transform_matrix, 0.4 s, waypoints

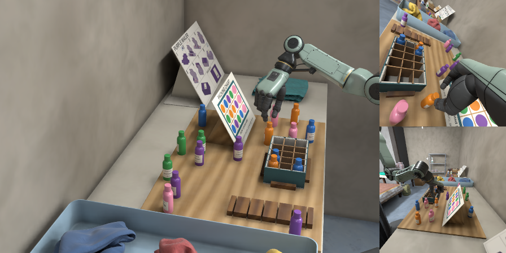R 431 -407 129, 5 2 -100, 94 33 6, 15, tips 20 32 148, 21 80 150, 8 52 90, -13 48 80. Base. Camera 1314 937 908, -35 -82 -46, -92 39 0
matrix: -0.327 0.944 0.052 0.431 0.945 0.326 0.022 -0.407 0.003 0.056 -0.998 0.129; gripper: 0.015; thumb: 0.020 0.032 0.148; index: 0.021 0.080 0.150; middle: 0.008 0.052 0.090; ring: -0.013 0.048 0.080
base: 0.000 0.000 0.000

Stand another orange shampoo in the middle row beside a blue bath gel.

matrix: -0.326 0.944 0.051 0.431 0.945 0.326 0.022 -0.406 0.004 0.055 -0.998 0.103; gripper: 0.016; index: 0.020 0.080 0.150; middle: 0.008 0.053 0.089; ring: -0.013 0.048 0.079
